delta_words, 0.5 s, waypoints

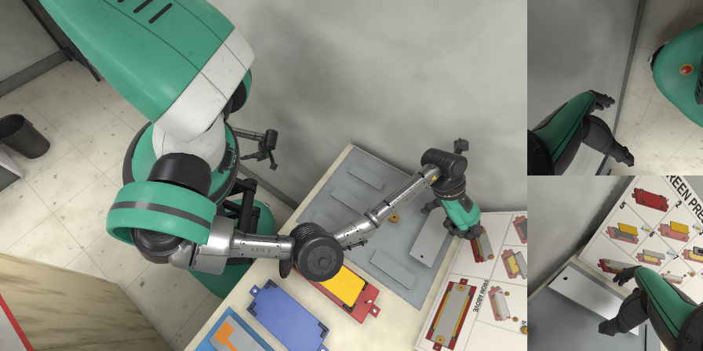R 451 654 236, 0 100 -1, 77 -1 -64, 82, tips 15 -2 124, 24 95 125, 7 96 126, -10 40 66, -22 39 59. L -94 969 665, -80 60 9, -57 -69 -44, 96, tips 15 12 123, 21 -106 124, 4 -106 125, -13 -107 122, -28 -104 102. Base. Camera 1574, -3 86 51, 100 4 0

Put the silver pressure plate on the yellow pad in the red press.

R right 1 down 27 away 1 ccw 1 close 10t500505501i499495500m500497500r500500500l500500500 L right 0 B500500500
